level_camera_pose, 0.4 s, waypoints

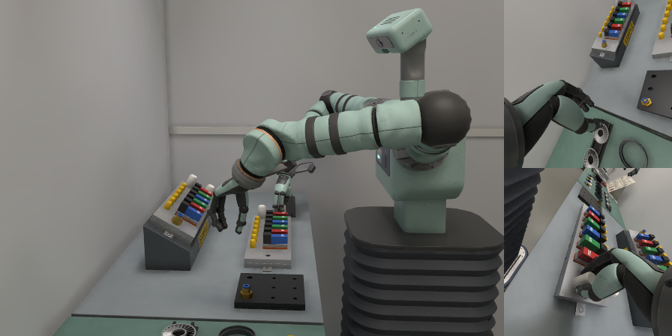R 99 495 1536, 2 100 3, -46 4 -89, 19, tips 12 23 104, 18 55 106, 3 56 106. L -44 331 926, 0 100 0, 83 0 -56, 25, tips 13 -21 105, 18 -58 105, 3 -58 105. Base. Camera 549, 0 22 97, 100 0 0
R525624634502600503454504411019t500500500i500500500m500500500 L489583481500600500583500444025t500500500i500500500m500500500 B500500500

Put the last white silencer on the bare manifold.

R525624634501600502407502464004t503514496i499491497m500494498 L489583482500600500583500444025t500500499m500499500
